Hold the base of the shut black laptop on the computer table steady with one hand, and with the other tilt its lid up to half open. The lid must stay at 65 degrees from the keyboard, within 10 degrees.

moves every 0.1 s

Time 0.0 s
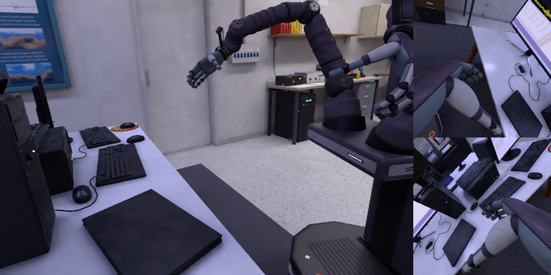C518 R497512491486546412412534532114t515476637i521609641m504609641r487610636l472611618e616454545 L577518375418557502472457586114t515524637i521391641m504391641r487390636l472389618e704468387

R501499500 L501499500
Lt508495502i500496499m500499500
Lt538472503i502482494m500491500r500495499l500499500
Lt565435490i503471487m500467495r498482496l497494496
Lt558405465i505462476m500459490r497467489l494487491
Lt513396448i503476483m500456478r495461480l490479483
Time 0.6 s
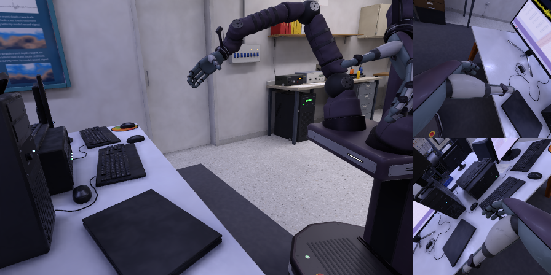C518 R497512491486546412412534532114t515476637i521609641m504609641r487610636l472611618e616454545 L577518375418557502472457586086t585458626i524358626m504357636r486369631l469385616e704468387

L501500501t481426458i502488490m500475483l490480481
Lt474464480i501492492m500490491r498488490l494491491
Lt485490496i499500500m500502501r499495495l497496496
Lt495507506i491530522m499535521r500511509l499502501
Lt493526513i487572534m500592519r503561526l502529515
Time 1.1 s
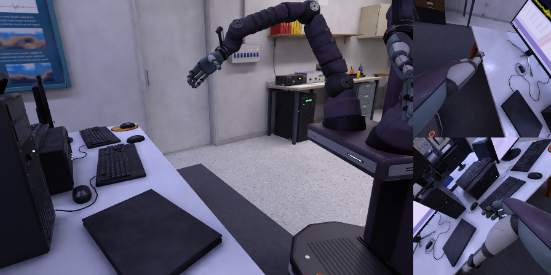C518 R497512491486546412412534532114t515476637i521609641m504609641r487610636l472611618e616454545 L577518375418557502472457586022t563386587i523353623m503345629r482344616l460370604e704468387

Lt482542512i491589522m502618471r507612499l511579508
Lt468551500i499574504m503584439r508602448l516591467
L501499500t469542494i502537496m503531448r507553434l513558446
Lt481523493i501514496
Lt492508496i500506497m500500495l502501487
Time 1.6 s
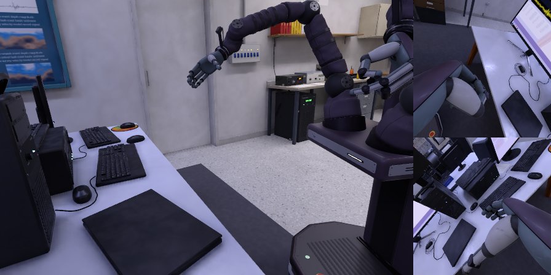C518 R497512491486546412412534532114t515476637i521609641m504609641r487610636l472611618e616454545 L577518375418557502472457586000t526450592i515453643m507465582r492468573l477470570e704468387

Lt496504497i500505498m500500498r500500497l501499494
Rt508505502i500504499m500501500 Ll500499495
Rt538528503i502518494m500509500r500505499l500501500 Ll500499496
Rt565565490i503529487m500533495r498518496l497506496
Rt558595465i505538476m500541490r497533489l494513491
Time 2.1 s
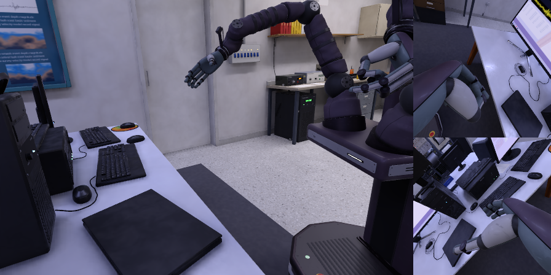C518 R497512491486546412412534532105t560507639i523629634m504625640r487618635l471611618e616454545 L577518375418557502472457586000t522453589i516458641m507465580r492468570l478469562e704468387

Rt513604448i503524483m500543478r495539480l490521483
Rt481574458i502512490m500525483l490520481
Rt474536480i501508492m500510491r498512490l494509491
Rt485511496i501504496m500498501r499505495l497504496
Rt495496507i502492508m500466521r501488510l499498501
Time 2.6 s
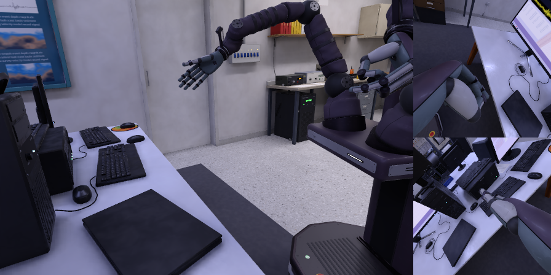C518 R497512491486546412412534532031t566616585i527658612m504666620r482658613l460630604e616454545 L577518375418557502472457586000t522453589i516458641m507465580r492468570l478469562e704468387

Rt490487515i503480517m501397516r504426526l502468516
Rt482481517i502467523m502374462r508378490l512416506
Rt475481511i501474516m501415428r508398435l517406460
Rt481487505r504456426l514445437
Rt490495502i500493503l505489454
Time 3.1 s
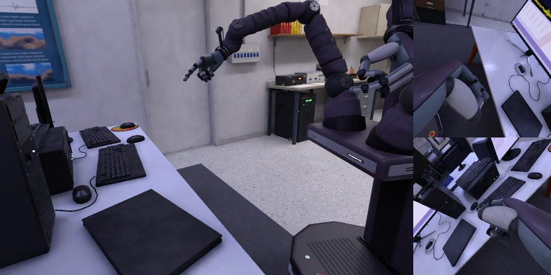C518 R497512491486546412412534532000t540594604i530623638m505530581r491528583l476530587e616454545 L577518375418557502472457586000t522453589i516458641m507465580r492468570l478469562e704468387

Rt498497502m500500492l502502484
Rt500498500m500501494l501501495
R500502500500499501500r500500499 L499501501
R499505498501498502500 L495504502500499500500
R497512493503496505500 L488511504501498500500
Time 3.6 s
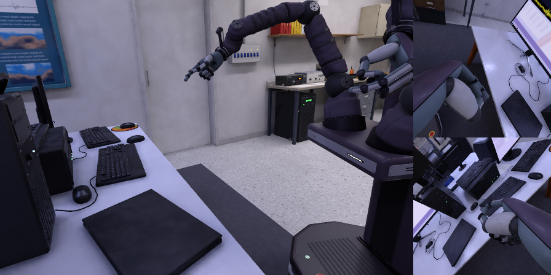C518 R497513491486546412411533531000t535589605i530618640m505531567r491529561l479530556e615454545 L576518375418557502472457586000t522453589i516458641m507465580r492468570l478469562e704467387

R494520487505493508500 L480518507502497500500
R491529482507490511500 L473525509503496500500
R489536479508487513500 L467531511503496500500
R488539477509486515500 L464534512504495500500
R488540476509486515500 L462535512504495500500
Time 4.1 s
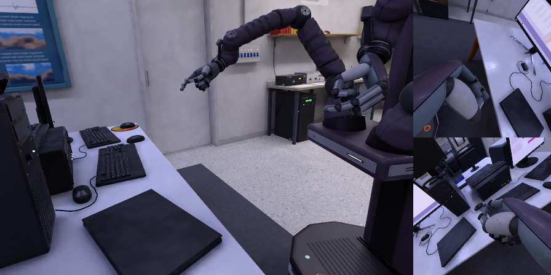C518 R493526483491552415403516520000t535589605i530618640m505531567r491529561l479530556e605460547 L564529379418557500467454582000t522453589i516458641m507465580r492468570l478469562e685457388

R489540476509486515500 L462535512504494500500
R489540476509486515500 L462535512503495500500
R489540476509485516500 L463535513503495500500
R489540475509485516500 L463534513504495500500
R489540475509485516500 L463534513504495500500
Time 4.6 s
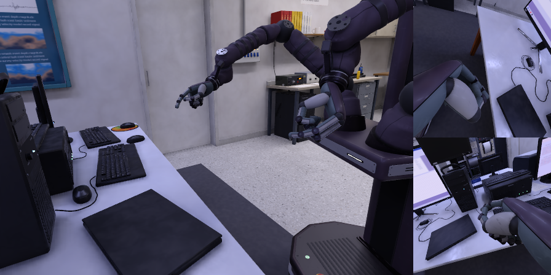C518 R488544473496562422400492498000t535589605i530618640m505531567r491529561l479530556e590473552 L547544383418557496461449577000t522453589i516458641m507465580r492468570l478469562e655451392

R489540475509486516500 L462535512504494500500
R489541475509486516500 L462535512504495500500
R489540475509486515500 L462535512504494500500
R490540474509486515500 L463535512504495500500
R490540474509486515500 L463535512503495500500
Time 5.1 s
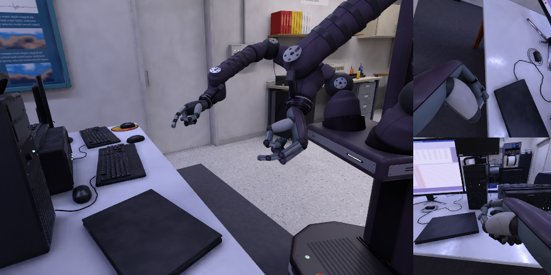C518 R484561463497570429407473477000t535589605i530618640m505531567r491529561l479530556e576492555 L532558387419558493455445571000t522453589i516458641m507465580r492468570l478469562e628454397

R490541475509486516500 L463535512503495500500
R489541475509486516500 L462535513504495501500
R490541475509485516500 L462535512504495500500
R490541474510485515500 L462535512504495500500
R490541474510486515500 L462535512504495500500
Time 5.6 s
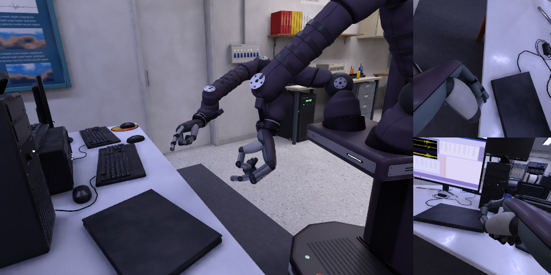C518 R479581451494579439425456451000t535589605i530618640m505531567r491529561l479530556e566511550 L513576392419558489449441563000t522453589i516458641m507465580r492468570l478469562e605465403

R490541474509486515500 L462535512504495500500
R490541474509486516500 L462534512504495501500
R490540475509486516500 L463534513504495500500
R492537477509487514500 L466532512503495500500
R493532480507489512500 L471527510503496500500
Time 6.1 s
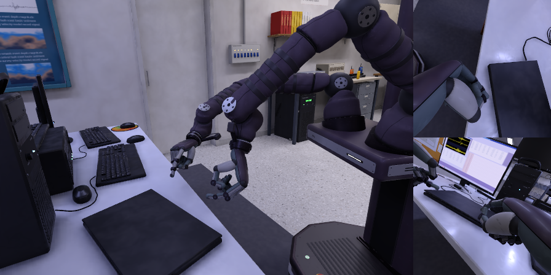C518 R474599441487584448448449431000t535589605i530618640m505531567r491529561l479530556e559529539 L496591397420559486444438555000t522453589i516458641m507465580r492468570l478469562e588480407

R495524486505492509500 L479520507502497501500
R497516490503494507500 L486512504502498501500
R499508495502497504500 L492506503
hold
L500500501500500500500
